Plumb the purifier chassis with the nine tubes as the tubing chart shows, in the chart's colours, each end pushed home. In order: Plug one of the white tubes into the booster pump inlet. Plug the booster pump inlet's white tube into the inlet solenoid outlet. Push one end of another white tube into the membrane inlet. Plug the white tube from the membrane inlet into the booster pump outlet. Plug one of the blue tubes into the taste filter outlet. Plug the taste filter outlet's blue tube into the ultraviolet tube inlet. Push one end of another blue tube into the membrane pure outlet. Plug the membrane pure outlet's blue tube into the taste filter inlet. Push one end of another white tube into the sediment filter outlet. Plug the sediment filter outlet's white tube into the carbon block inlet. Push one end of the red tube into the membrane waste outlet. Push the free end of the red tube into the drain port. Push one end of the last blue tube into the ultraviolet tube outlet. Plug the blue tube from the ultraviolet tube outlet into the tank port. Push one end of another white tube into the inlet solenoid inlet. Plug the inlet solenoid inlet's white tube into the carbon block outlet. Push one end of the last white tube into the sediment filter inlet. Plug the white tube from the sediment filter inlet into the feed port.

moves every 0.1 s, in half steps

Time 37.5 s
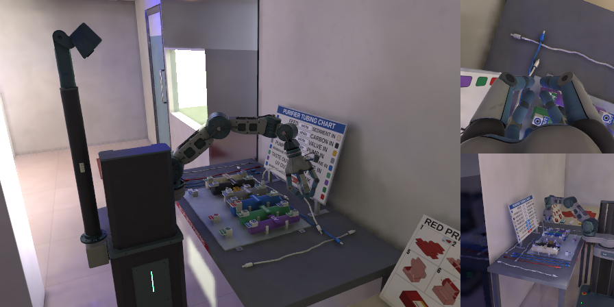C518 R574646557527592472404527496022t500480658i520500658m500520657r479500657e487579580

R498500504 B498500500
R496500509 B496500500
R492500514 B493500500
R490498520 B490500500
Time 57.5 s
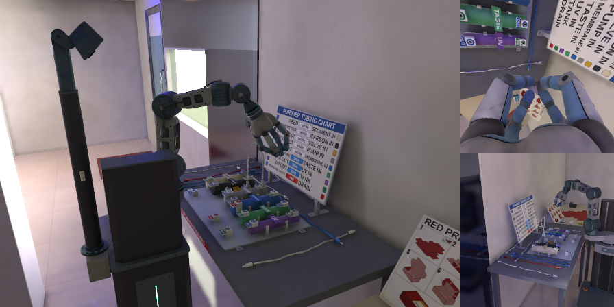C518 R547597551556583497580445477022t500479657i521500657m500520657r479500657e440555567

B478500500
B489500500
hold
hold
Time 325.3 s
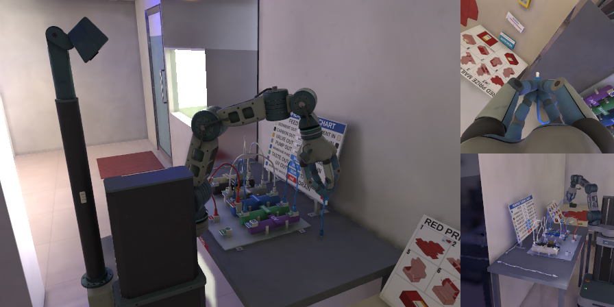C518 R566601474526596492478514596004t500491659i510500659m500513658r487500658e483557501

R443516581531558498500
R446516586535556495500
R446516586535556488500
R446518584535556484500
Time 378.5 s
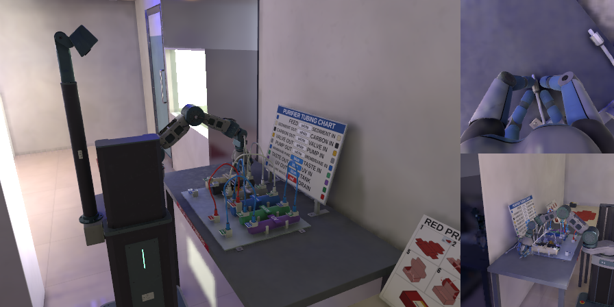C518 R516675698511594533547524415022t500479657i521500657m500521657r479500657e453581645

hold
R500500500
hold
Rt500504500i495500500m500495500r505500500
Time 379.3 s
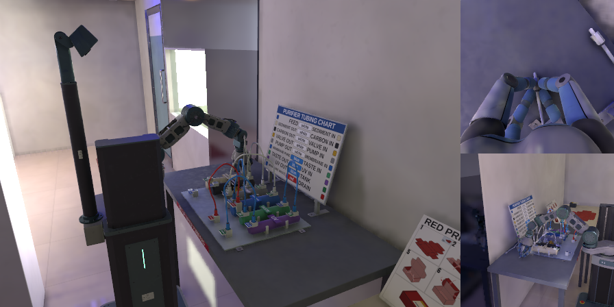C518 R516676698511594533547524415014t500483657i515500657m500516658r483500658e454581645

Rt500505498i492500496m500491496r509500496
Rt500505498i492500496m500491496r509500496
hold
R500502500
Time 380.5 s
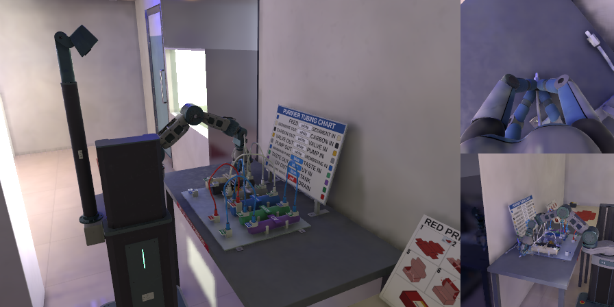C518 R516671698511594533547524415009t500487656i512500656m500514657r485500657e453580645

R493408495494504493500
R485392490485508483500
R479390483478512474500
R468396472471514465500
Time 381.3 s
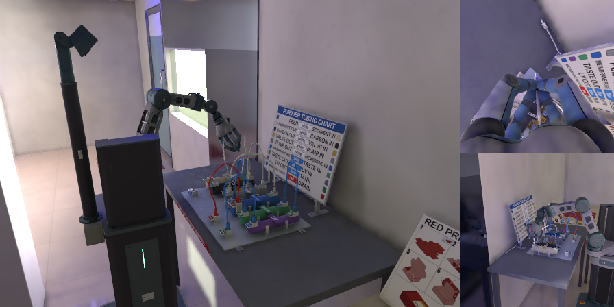C518 R503634680553585496539472412008t500487656i512500656m500514657r485500657e414561646

R449474417446468478500
R455484419444458488500
R458492423445450497500
R459496425448446507500
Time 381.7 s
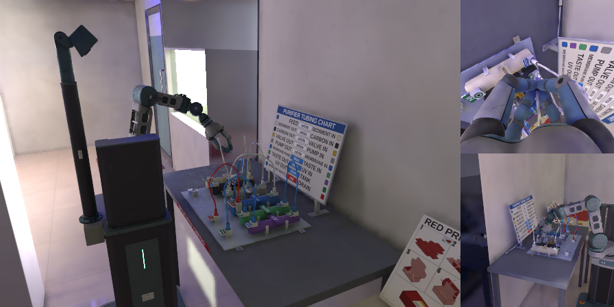C518 R494630663562577485560440447008t500487656i512500656m500514657r485500657e400557640

R460500428450444512500
R462504429450442512500
R461506430452442513500
R460508428452444513500
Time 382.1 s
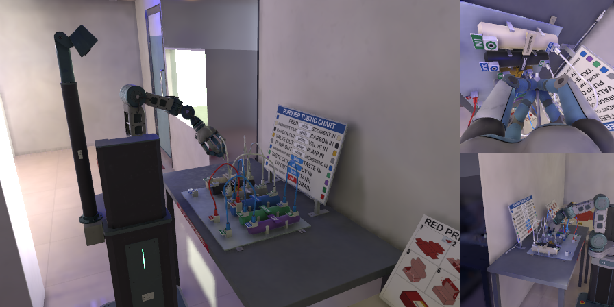C518 R486631648563576484577437500008t500487656i512500656m500514657r485500657e389554630

R461514426454444514500
R461526426456448513500
R462538429461454510500e451506489
R470552447471468508500e471500512
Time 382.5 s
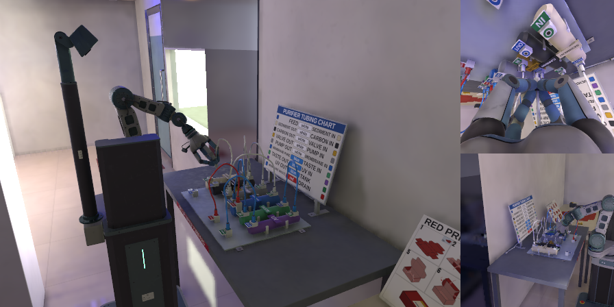C518 R477638632563576484573450546008t500487656i512500656m500514657r486500657e378555623

R479558468483480506500e500496522
R491548484490490504500e515494517
R499530493e515496510
R498514499
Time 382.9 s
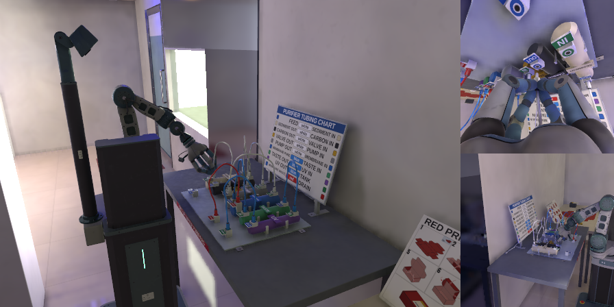C518 R475647629562577483571455554008t500487656i512500656m500514657r486500657e379555627

R500504500500500500500
R500500500
hold
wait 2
R502500501
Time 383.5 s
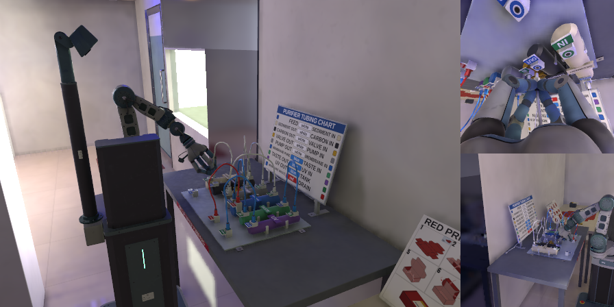C518 R475647629562577483571455554008t500487656i512500656m500514657r486500657e379555627

R504504500
R506508500
R504510500
R502510501
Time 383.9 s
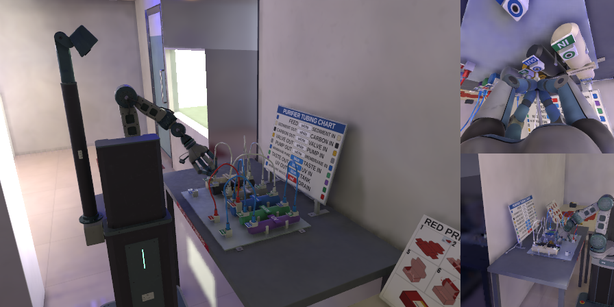C518 R476649629562577483571455554008t500487656i512500656m500514657r486500657e381555627

R502510501
R502512501
R500512500
R500510500
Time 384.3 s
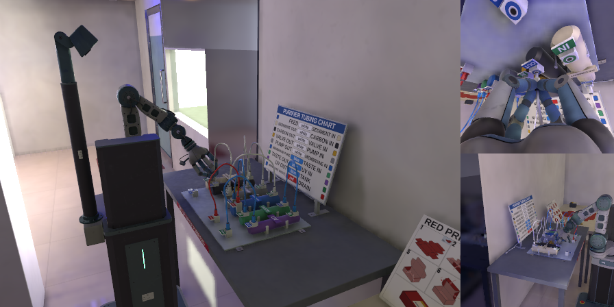C518 R477651629562577483571455554008t500487656i512500656m500514657r486500657e384554628

R498510499
R500512500
R500512500
R498514499
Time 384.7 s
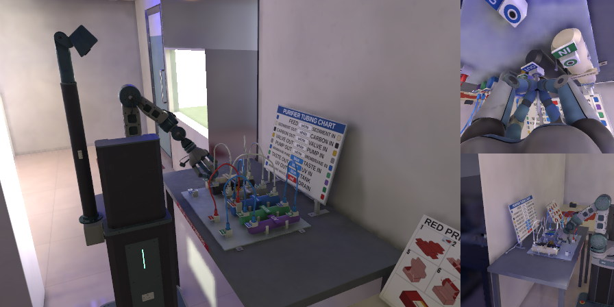C518 R477653629562576483570455554008t500487656i512500656m500514657r486500657e385554629

R498512499
R500500500500500500500
hold
hold
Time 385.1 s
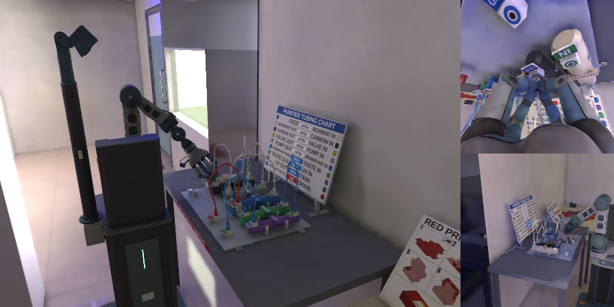C518 R477653629562576483570454555008t500487656i512500656m500514657r486500657e386555629

hold
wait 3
R503504499
R508510497
R508516497
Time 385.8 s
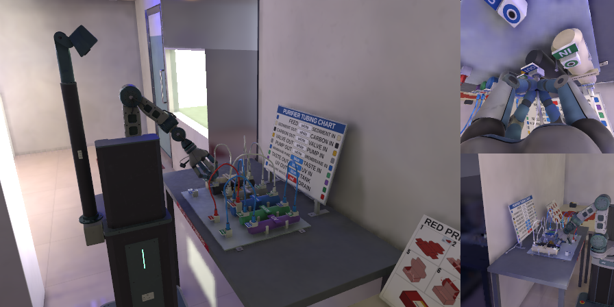C518 R477654629563576483570454555008t500487655i512500656m500514657r486500657e387554630

R503520497
R501522498501500503500
R502526501
R503522499
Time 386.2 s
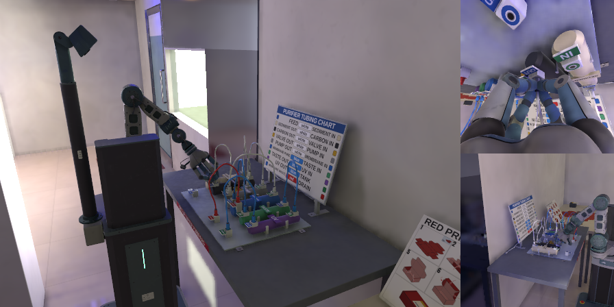C518 R477655629563576483570454554008t500488655i511500655m500514657r485500657e388555630

hold
hold
hold
R502500501499500502500t500501500i497500499m500493497r507500497
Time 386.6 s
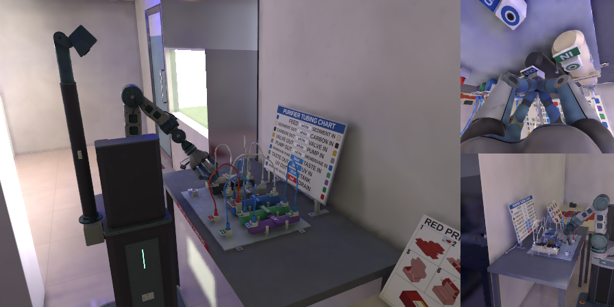C518 R477655629563576484570454554008t500488655i511500655m500514657r485500657e388555630

R500498500t500493501i505500500m500501498r499500498
R503498499499500502500t500484502i517500502m500513500r487500500
R500496500t500479502i522500502m500520500r481500500
R495490502i520500502m500519501r482500501
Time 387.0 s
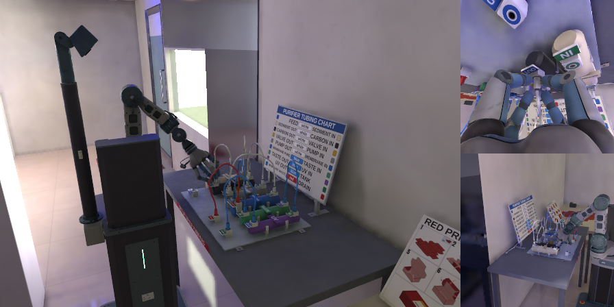C518 R477655629562577483571455555038t500470658i527500657m500527657r473500657e387555630

R488484504m500512500
R474466505i505500500m500505500e448500494
R465448507502502501500
R455436510507508499500
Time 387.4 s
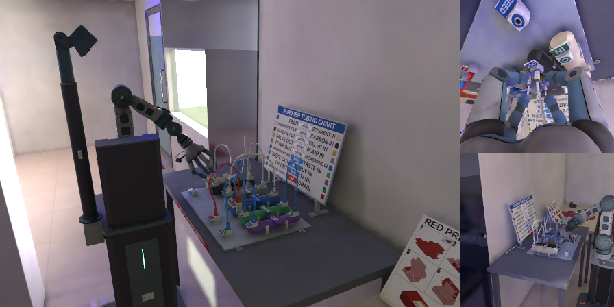C518 R471646630562577484571454553051t500465658i535500658m500535657r465500657e377554628

R463436511510514496500
R474446511513518494500
R481458510515520495500
R493472506512516496500
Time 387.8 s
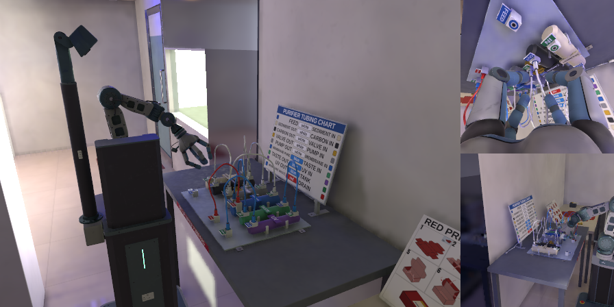C518 R466635632563576483575447539051t500465658i535500658m500535657r465500657e365555623

R500484504508510497500
hold
R501498503
hold
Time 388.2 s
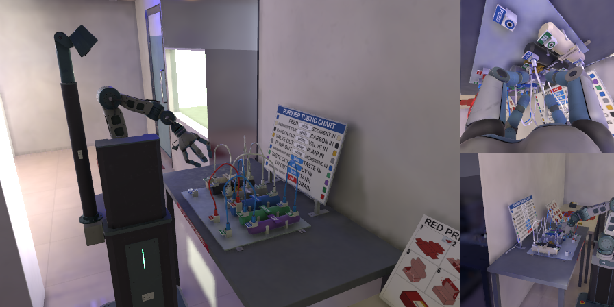C518 R466634633563576483576445535051t500465658i535500658m500535657r465500657e364555622

hold
B501500500
B507500500
B519500500
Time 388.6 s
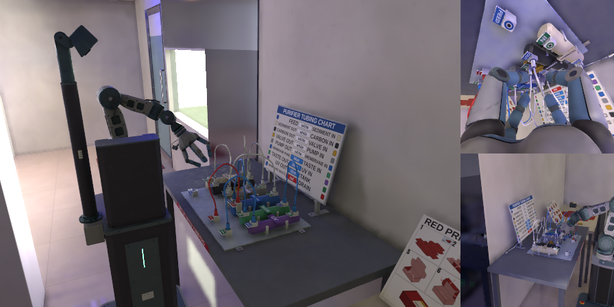C518 R465634635563576483576445535051t500465658i535500658m500535657r465500657e364555624

B532500500
R499500504500500500500 B543500500
B552500500
B558500500
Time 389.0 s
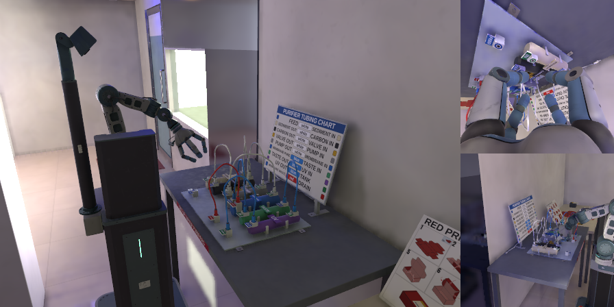C518 R457634653563576484576445535051t500465658i535500658m500535657r465500657e356555640

B561500500
B560500500
B556500500
B550500500
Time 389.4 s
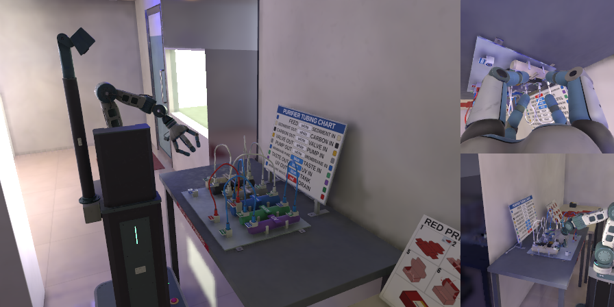C518 R446634677563576483576445535051t500465658i535500658m500535657r465500657e346555664

B540500500
B528500500
R501500496 B515500500
hold
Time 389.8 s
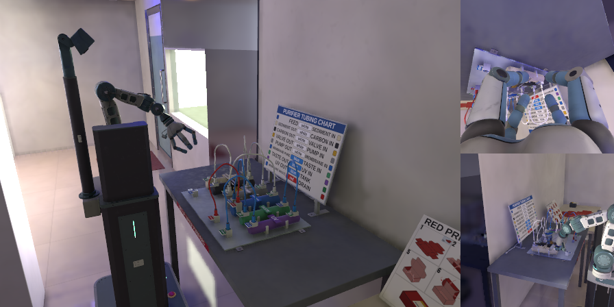C518 R442634687563576483576445535051t500465658i535500658m500535657r465500657e340555676

hold
hold
hold
R511498504506506496500
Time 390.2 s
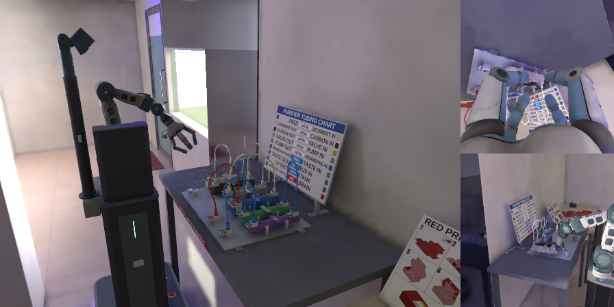C518 R442634687563576484576445534051t500465658i535500658m500535657r465500657e340555676

R524496510514516493500
R546494521523528490500
R564494528533540487500
R574496530542548487500
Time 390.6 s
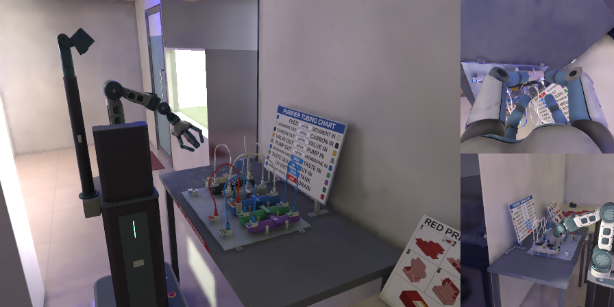C518 R453632691565574483576435503051t500465658i535500658m500535657r465500657e349554680

R578498531547552485500
R575498532550554483500
R575498534552554484500
R573500534552554482500
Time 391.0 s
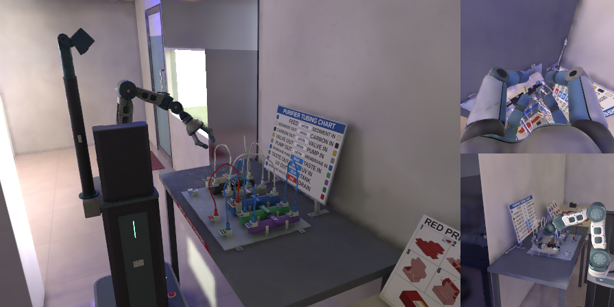C518 R470632698566573483558436450051t500465658i535500658m500535657r465500657e364555687

R572502531552556482500
R570502530552556482500
R570502530552554482500
R570502530554554483500
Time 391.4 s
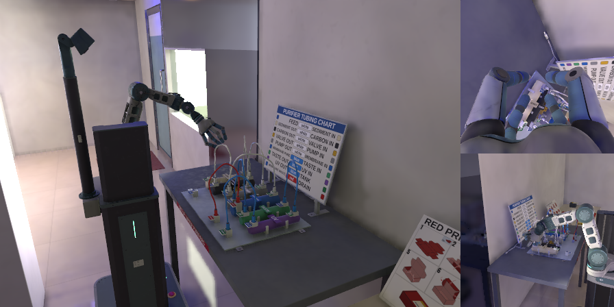C518 R485633705568571483521458412051t500465658i535500658m500535657r465500657e378559693

R572504531555554481500
R574508530555552481500
R574510530554552483500
R574512530554552483500
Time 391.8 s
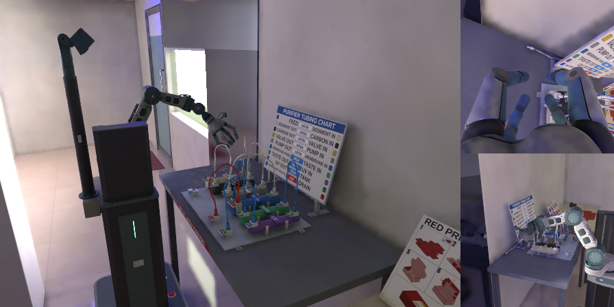C518 R501635712570570483479497402051t500465658i535500658m500535657r465500657e392565699

R576518531552550482500
R576528531552548484500
R575542528549546485500
R568562519547544485500
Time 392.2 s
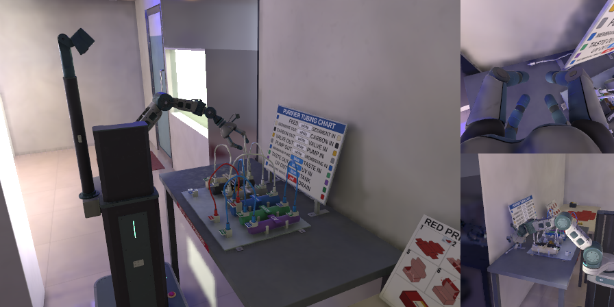C518 R517642718571568483448535422051t500465658i535500658m500535657r465500657e407574705

R558578511542538487500
R547576502530526490500
R536566495518514492500
R524546494509506495500
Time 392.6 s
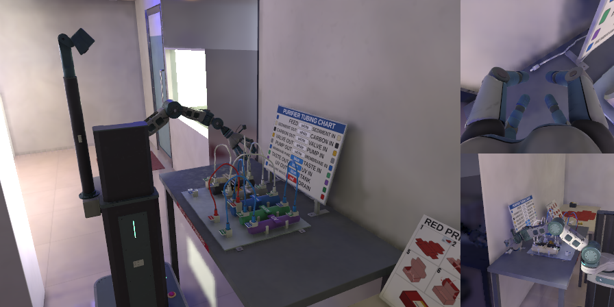C518 R527657718572567483438552441051t500465658i535500658m500535657r465500657e418585708

R514528497
R506512500
R501504498
hold
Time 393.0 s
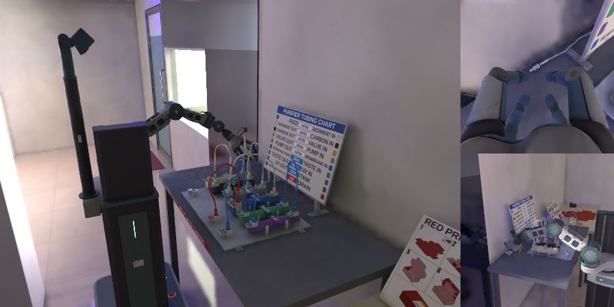C518 R528660718573567484439553441051t500465658i535500658m500535657r465500657e420588708

hold
R508500497
R516502493
R528506485499500502500
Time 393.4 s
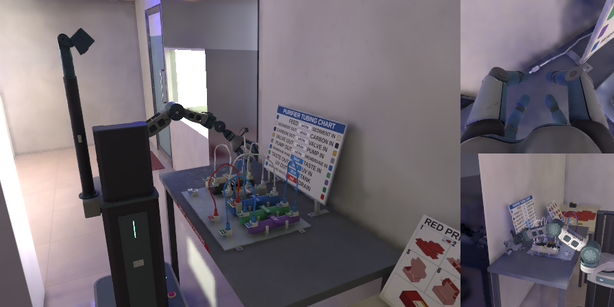C518 R530660717573567484439553441051t500465658i535500658m500535657r465500657e421588707

R537508478
R546508471
R551508471
R550510473
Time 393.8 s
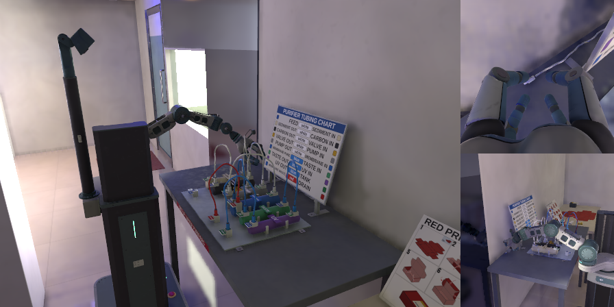C518 R541662711572567483438552441051t500465658i535500658m500535657r465500657e429592704

R550512473
R550510473
R551512471
R550516473
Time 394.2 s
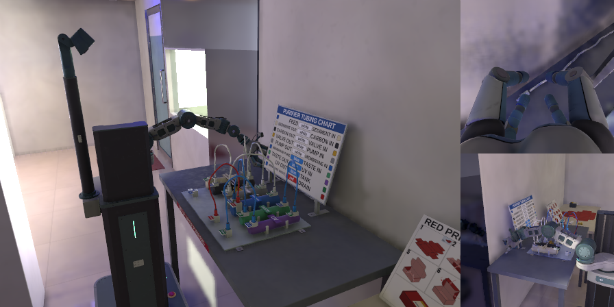C518 R551665705572567483438552441051t500465658i535500658m500535657r465500657e438598700

R548518472
R543522474
R537524478
R524526488
